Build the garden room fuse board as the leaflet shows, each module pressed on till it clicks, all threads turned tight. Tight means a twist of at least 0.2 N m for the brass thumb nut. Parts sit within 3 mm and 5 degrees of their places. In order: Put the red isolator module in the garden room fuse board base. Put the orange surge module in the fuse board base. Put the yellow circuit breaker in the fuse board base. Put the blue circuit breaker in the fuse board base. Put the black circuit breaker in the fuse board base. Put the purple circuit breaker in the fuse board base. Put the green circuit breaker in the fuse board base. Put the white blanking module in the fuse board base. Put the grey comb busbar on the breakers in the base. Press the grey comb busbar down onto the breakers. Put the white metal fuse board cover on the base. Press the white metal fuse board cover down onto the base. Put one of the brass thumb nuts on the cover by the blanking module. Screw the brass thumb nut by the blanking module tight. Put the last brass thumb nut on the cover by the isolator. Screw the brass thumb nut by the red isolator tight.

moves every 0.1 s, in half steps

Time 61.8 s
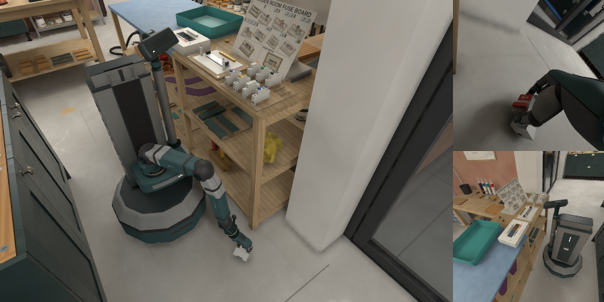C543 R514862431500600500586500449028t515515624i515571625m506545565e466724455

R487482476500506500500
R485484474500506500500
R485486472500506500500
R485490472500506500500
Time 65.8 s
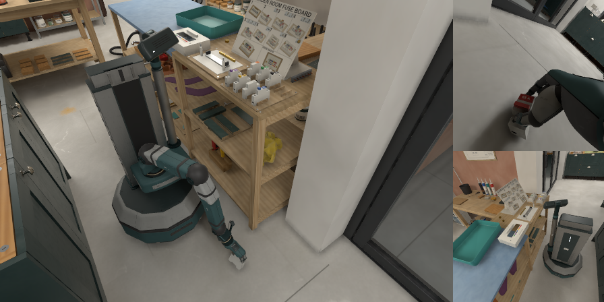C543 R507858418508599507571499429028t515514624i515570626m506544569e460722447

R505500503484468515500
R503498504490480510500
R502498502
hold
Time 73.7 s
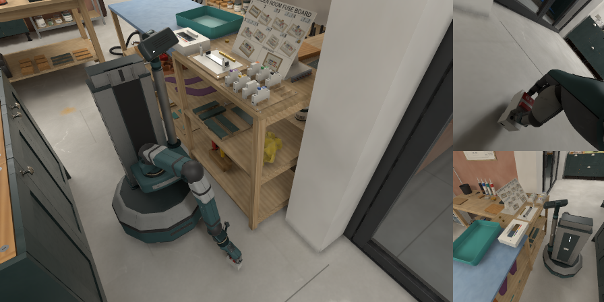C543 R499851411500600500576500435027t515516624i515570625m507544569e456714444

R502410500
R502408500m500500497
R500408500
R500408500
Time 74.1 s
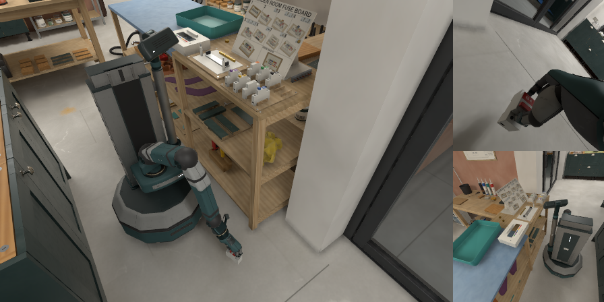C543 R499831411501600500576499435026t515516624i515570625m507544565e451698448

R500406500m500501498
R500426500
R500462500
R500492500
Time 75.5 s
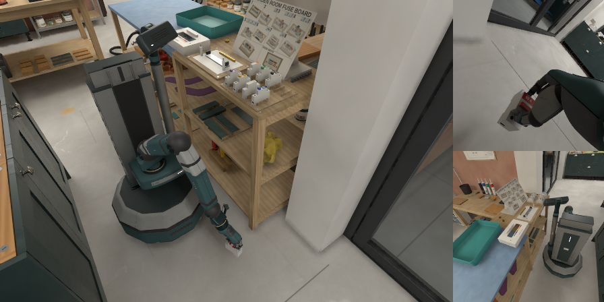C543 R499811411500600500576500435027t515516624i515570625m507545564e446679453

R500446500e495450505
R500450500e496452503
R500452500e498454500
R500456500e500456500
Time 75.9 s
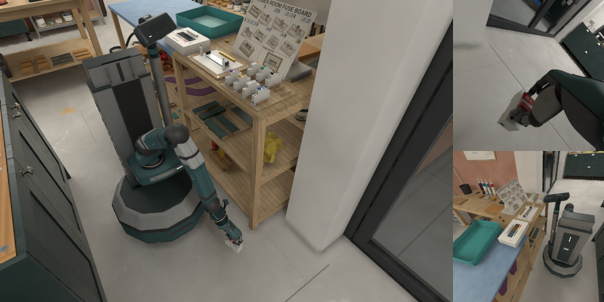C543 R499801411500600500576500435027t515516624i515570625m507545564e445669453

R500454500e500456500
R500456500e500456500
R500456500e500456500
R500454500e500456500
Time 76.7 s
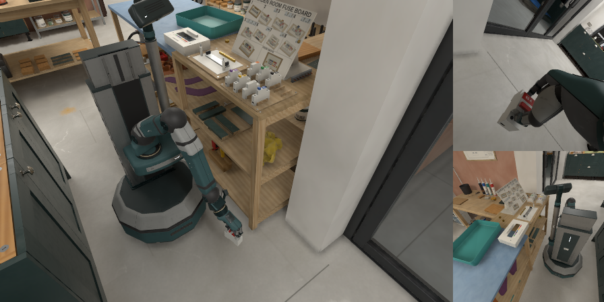C543 R499782411500600500576500435027t515516624i515570625m507545564e445651453

R500454500e498456502
R500456500e500458500
R500456500e500456500
R500458500e500456500
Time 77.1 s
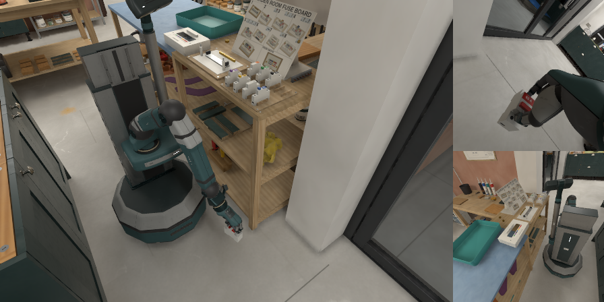C543 R499774411500600500576500435027t515516624i515570625m507545564e445642453

R500454500e500456500
R500452500e498454502
R500456500e500458500
R500460500e502460500
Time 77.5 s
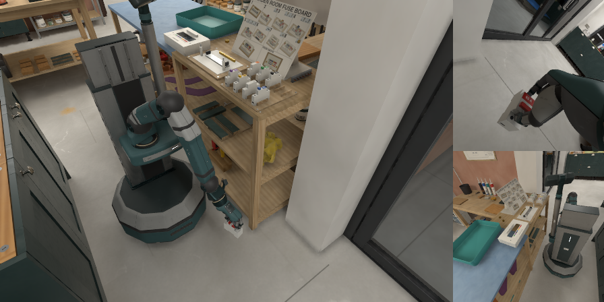C543 R499765411500600500576500435027t515516624i515570625m507545564e445633453

R500456500e500456500
R500454500e500454500
R500452500e500454500
R500454500e500454500
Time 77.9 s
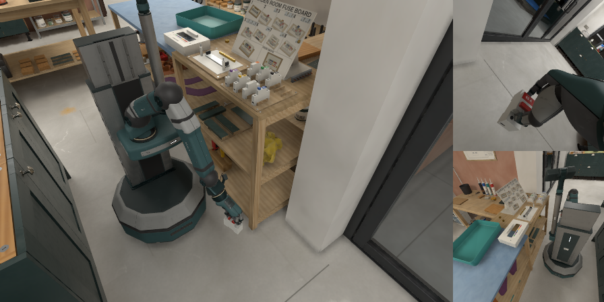C543 R499757411500600500576500435027t515516624i515570625m507545564e445624453

R500450500e498452502
R500454500e500456500
R500456500e500456500
R500456500e500456500
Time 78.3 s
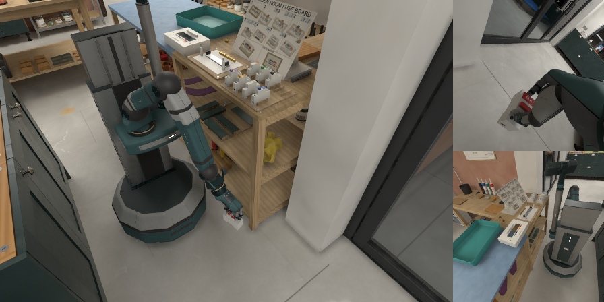C543 R499746411500600500576500435027t515516624i515570625m507545564e445615453

R500456500e500456500
R500454500e500454500
R500452500e500454500
R500450500e498452502
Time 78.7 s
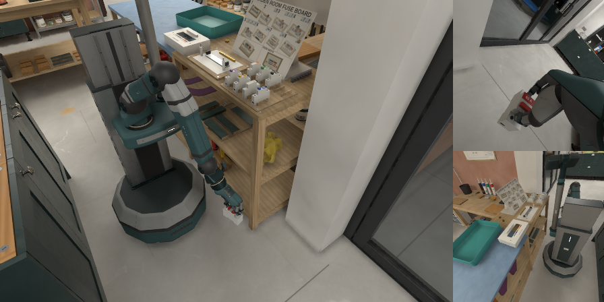C543 R500738411500600500576500435027t515516624i515570625m507545564e445606453

R500454500e498454502
R500458500e500458500
R500458500e500458500
R500458500e500458500
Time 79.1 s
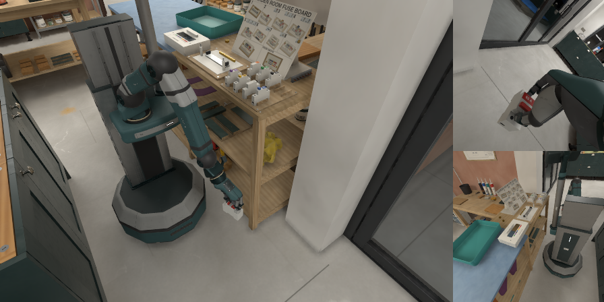C543 R500728411500600500576500435027t515516624i515570625m507545564e445597453

R500458500e500458500
R498464500e502462498
R500470500e504466497
R500476500e504474497
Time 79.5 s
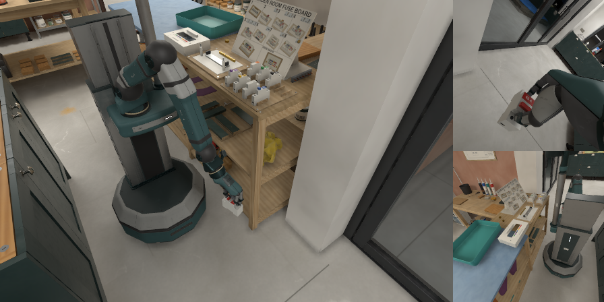C543 R499721411500600500576500435027t515516624i515570625m507545564e446589453

R500482500e502484500
hold
hold
hold
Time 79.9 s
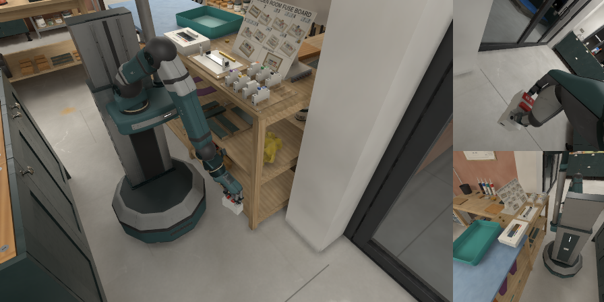C543 R499719411500600500576500435027t515516624i515570625m507545564e446587453

R500494500
R500490500e500490500
R500484500e500484500
R500478500e500478500
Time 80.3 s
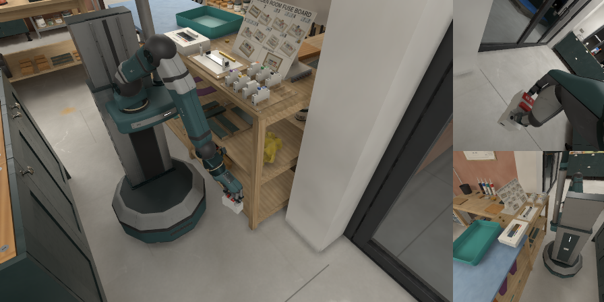C543 R499717411500600500576500435027t515516624i515570625m507545564e446586453

R500472500e500472500
R500464500e500464500
R500458500e500458500
R500452500e498454502
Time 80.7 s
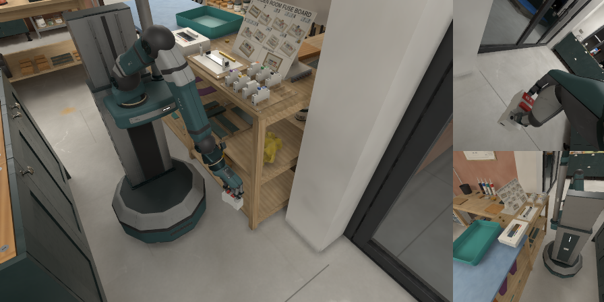C543 R499711411500600500576500435027t515516624i515570625m507545564e446579453

R500446500e495448505
R500446500e495450505
R500452500e496454503
R500456500e500458500
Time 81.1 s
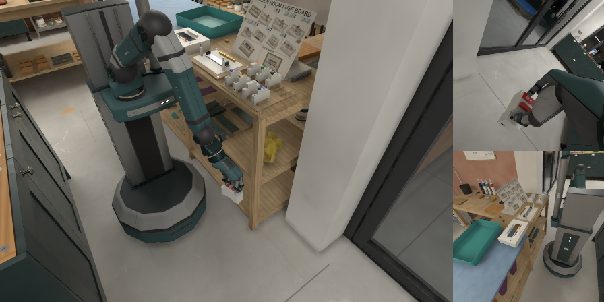C543 R500699411500600500576500435027t515516624i515570625m507545564e445569453

R498456500e500456500
R500454500e500454500
R500454500e500454500
R500454500e500454500
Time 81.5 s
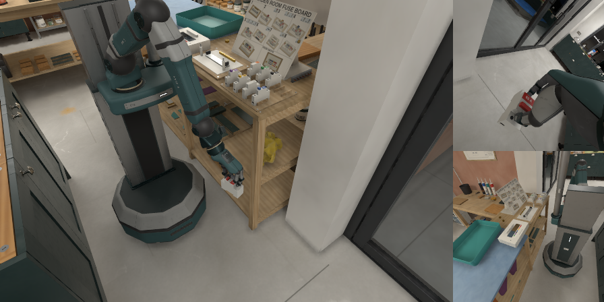C543 R500690411500600500576500435027t515516624i515570625m507545564e445560453

R500452500e498452500
R500452500e498452502
R500454500e498454502
R500456500e500456500
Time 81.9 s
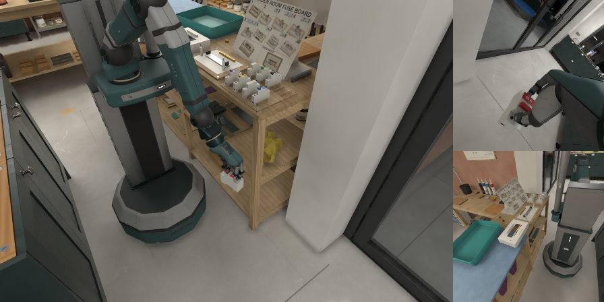C543 R500681411500600500576500435027t515516624i515570625m507545564e445551453

R500454500e500454500
R500454500e500454500
R500452500e498454502
R498458500e500458500
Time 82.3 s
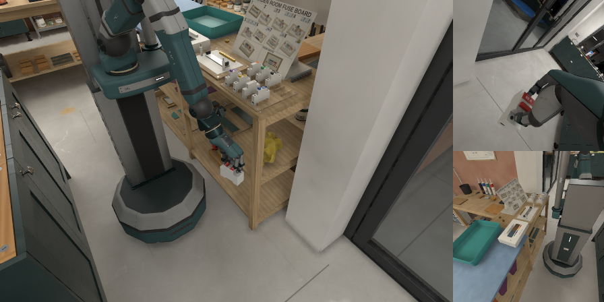C543 R500673411500600500576500435027t515516624i515570625m507545564e445542453

R498456500e500456500
R500456500e500456500
R500454500e500456502
R500456502e500456500
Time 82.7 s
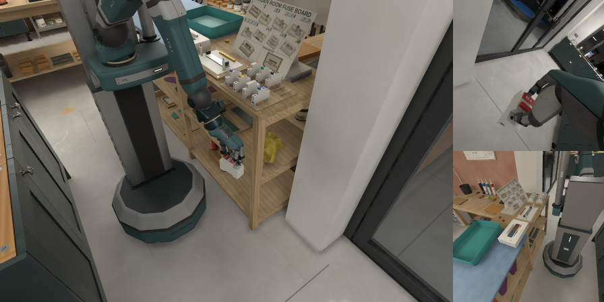C543 R499664411500600500576500435027t515516624i515570625m507545564e445533453

R500454500e500454500
R500452500e498452500
R500454500e498454500
R500456500e500456500
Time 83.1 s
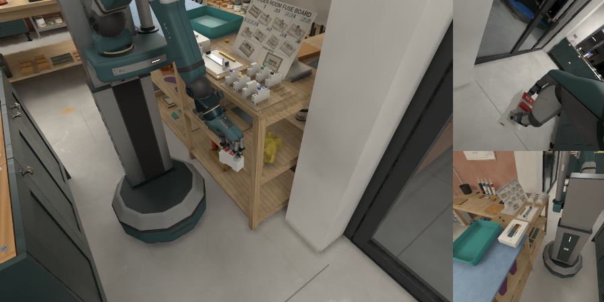C543 R500654411500600500576500435027t515516624i515570625m507545564e445523453

R500456500e500456500
R500454500e498454500
R500456500e500456500
R500454500e498454500
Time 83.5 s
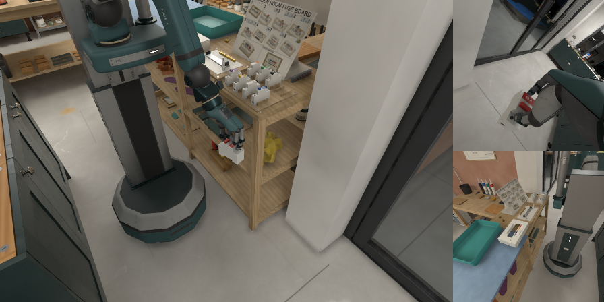C543 R500645411500600500576500435027t515516624i515570625m507545564e445515453

R500454500e498454500
R498454500e498456500
R498456500e500456500
R500456500e500456500
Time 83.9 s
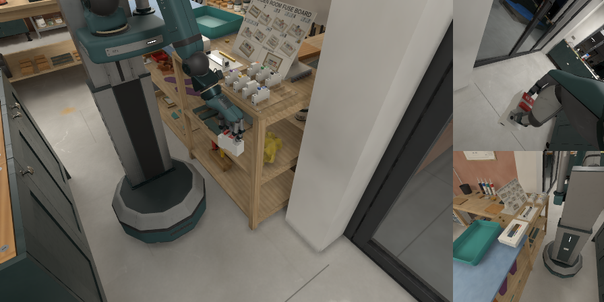C543 R499637411500600500576500435027t515516624i515570625m507545564e445505453

R500456500e500456500
R500454500e500456500
R500454500e500454500
R500454500e500456500
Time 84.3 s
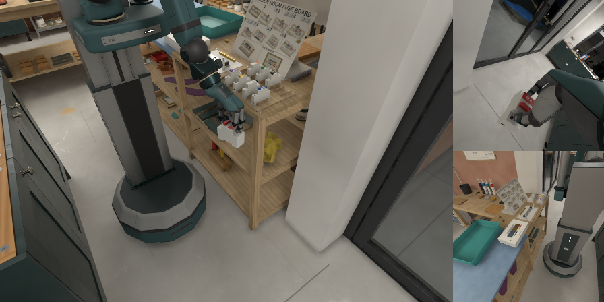C543 R499627411500600500576500435027t515516624i515570625m507545564e445496453

R500460500e502458500
R500464500e504462497
R500472500e504468497
R500478500e502478500
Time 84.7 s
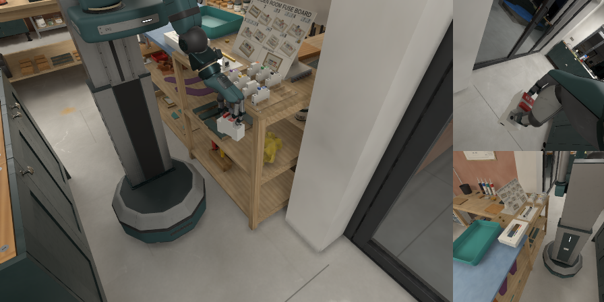C543 R500620411500600500576500435027t515516624i515570625m507545564e446489453

R498486500e500486500
hold
hold
hold
R500496500
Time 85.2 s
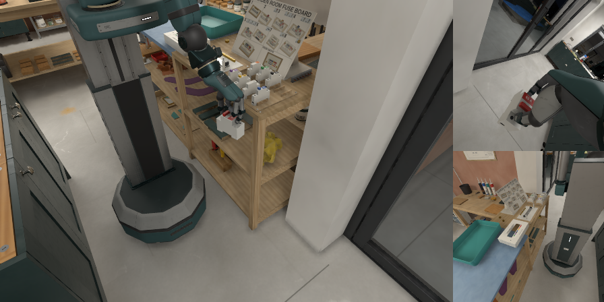C543 R499619411500600500576500435027t515516624i515570625m507545564e446487453

hold
R501496506500498500500
R505498540500492500500
R509498582500486500500
R509496608500480500500
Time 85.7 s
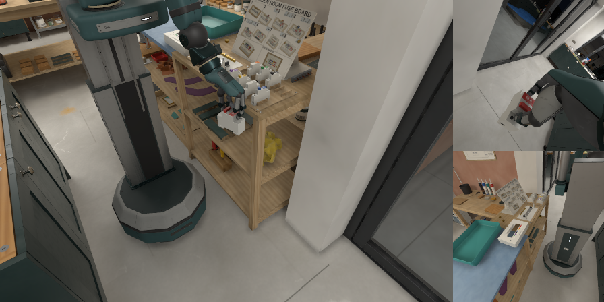C543 R500619416500600500578500437027t515516624i515570625m507545564e447486456

R510494614500478500500
R512496614500478500500
R512498614502476500500
R513498616502476502500
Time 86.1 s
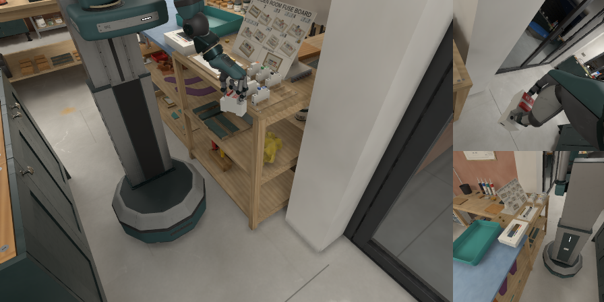C543 R502618439501600499587499450027t515516624i515570625m507545564e451482466

R513496616502474502500
R515496615502474500500
R513498616502474500500
R513498618502474500500
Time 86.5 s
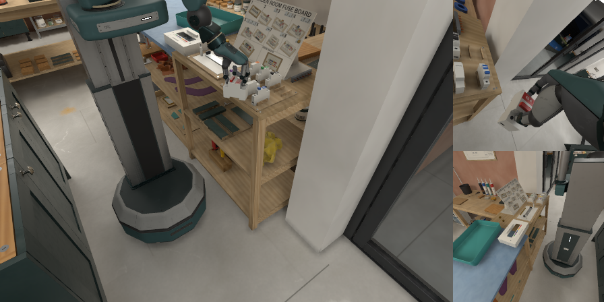C543 R505618464500600500595500469027t515516624i515570625m507545564e454481477

R511498618500472500500
R509496618500472500500
R505496617502472500500
R501498618502472500500
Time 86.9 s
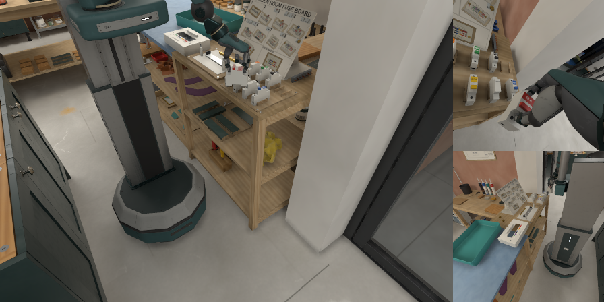C543 R506618487500600500599500488027t515516624i515570625m507545564e456480490

R497498618502472500500
R493498617500472500500
R489498618500472500500
R483498617502472500500
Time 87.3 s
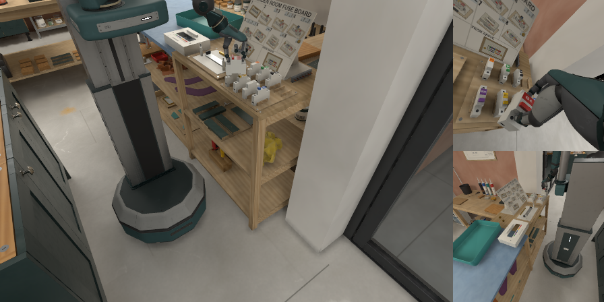C543 R505618510500600499600500508027t515516624i515570625m507545564e456480502

R479500618502472500500
R476500616500472500500
R474500614500470502500
R472498615500472502500
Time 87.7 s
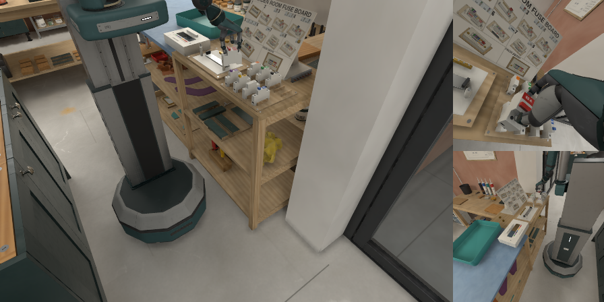C543 R501618533500600499596500529027t515516624i515570625m507545564e454480515

R470498615502472500500
R470498615502472500500
R470500613502474500500
R470500613502474500500
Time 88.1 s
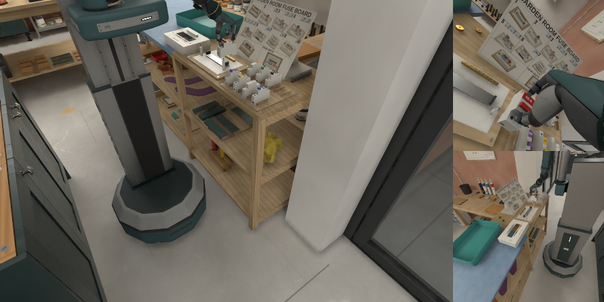C543 R496618552500600499589500545027t515516624i515570625m507545564e450481527

R469500609500476500500
R479498575500484500500
R488498535
hold
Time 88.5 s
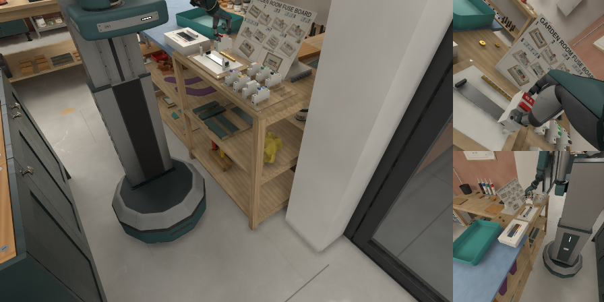C543 R492618570500600500582500557027t515516624i515570625m507545564e447482534

R498498502502500500500t500517497m500501499
hold
hold
B498500501
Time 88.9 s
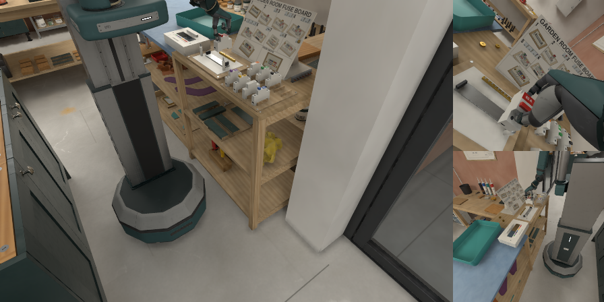C543 R491618570500600500582500557027t514516624i515570625m507545563e447482535

B495500502
hold
hold
hold
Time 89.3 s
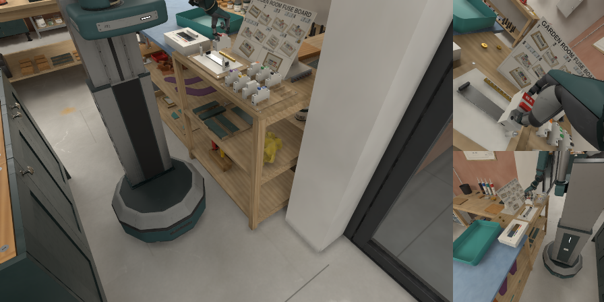C543 R490618572500600500582500557027t514516624i515570625m507546563e446482536

hold
hold
hold
hold
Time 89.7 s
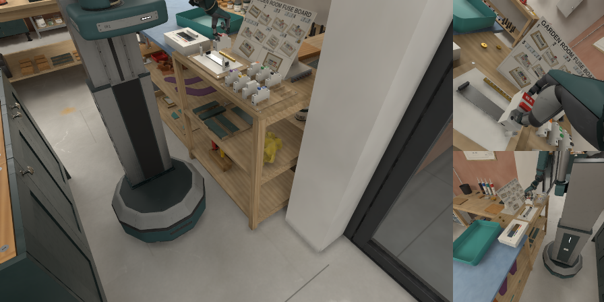C543 R490618572500600500582500557027t514516624i515570625m507546563e446482536

hold
R502530498
R502562498500502500500
R502582498
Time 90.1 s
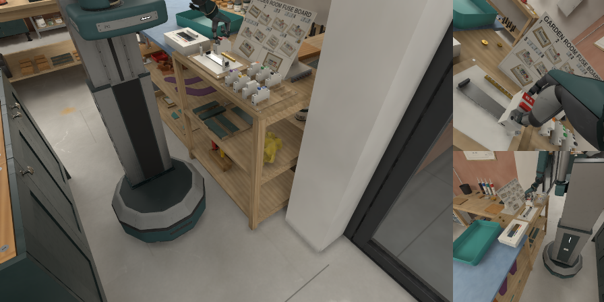C543 R491624571500600500582500557027t514516624i515570625m507546563e449487538

R504576499
R503554495500502500500
R503530493
R501520494
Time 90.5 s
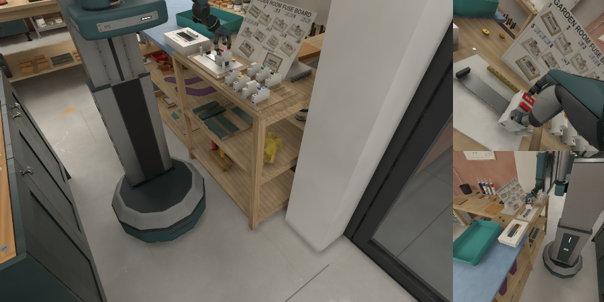C543 R491636571499600500583500556027t514516624i515570625m507546563e455497541

R500518498
R500518498
R498520498
R498518498
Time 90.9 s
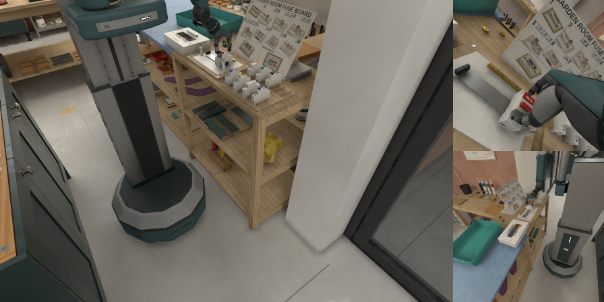C543 R492639571500600501583500556027t514516624i515570625m507546563e456500542

hold
hold
R498504498t502513499i502489498
R498500498t500504500i500496500
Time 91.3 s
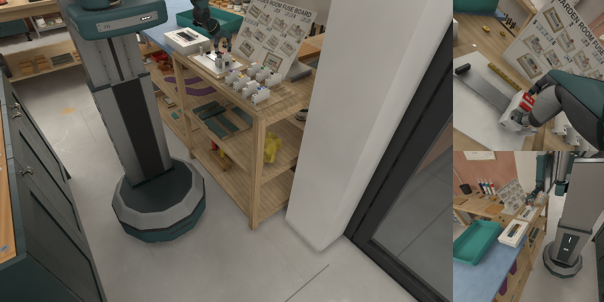C543 R492639571500600501583500556028t514516624i515570625m507546563e456500542

R498498498t500499500i500501500
R498496498t500497500i500503500
R500484498t500495500i500504500
R502470502t500492500i500511500m500499505
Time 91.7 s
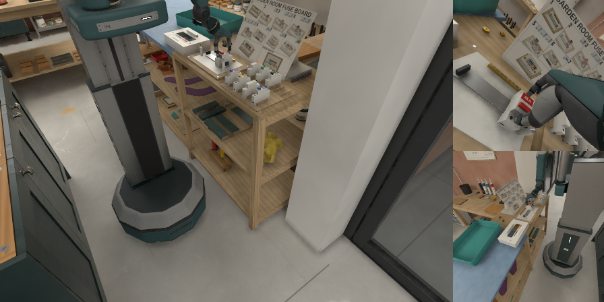C543 R492637571500600500583500556033t514512624i515574625m507545563e456499542

R514458512t500497500i500511500m500498507
R531458525500498500500t501500500i501507500m500498507
R555472543m500500506
R566488551500498500500m500500505
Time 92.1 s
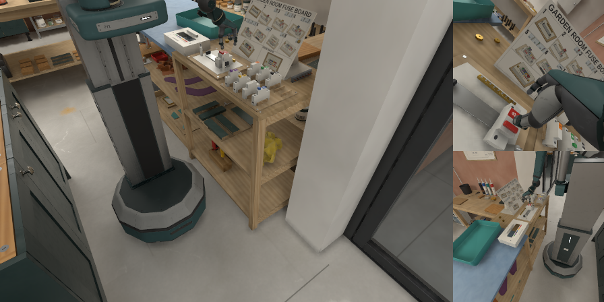C543 R500631577500600500583500556039t515510624i515583625m507544571e454494540

R547498534
R519500513
hold
hold
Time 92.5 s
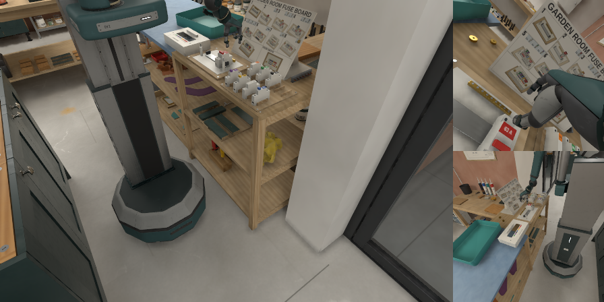C543 R504630580500600500582500557038t515510624i516583625m507544574e455496541

R498500500
hold
hold
hold
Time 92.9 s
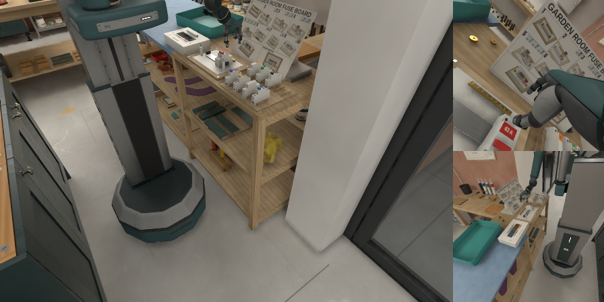C543 R504631580500600500582500557038t515510624i516583625m507544574e454496541

hold
B501500500
B508500500
R500500500 B522500500
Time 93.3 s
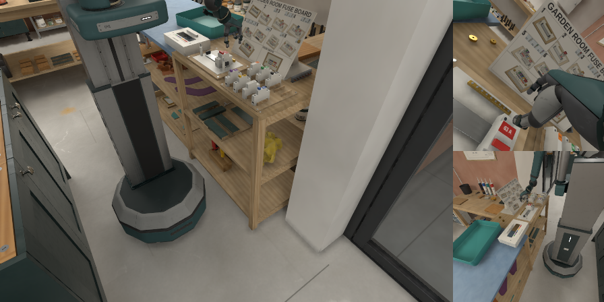C543 R504630579500600500582500557038t515510624i516583625m507544574e455496541

B538500500
B550500499
B558500499
B560500499
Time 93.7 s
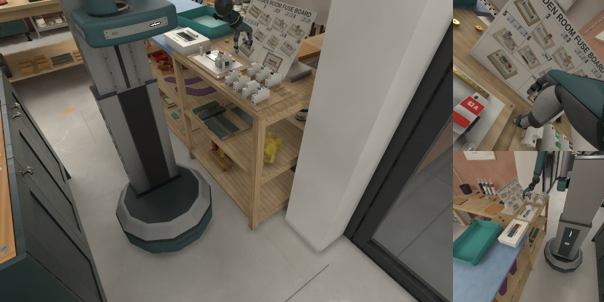C543 R517631561500600500582500557038t515510624i516583625m507544574e466496525

B557500499
B549500499
B537500500
B521500500
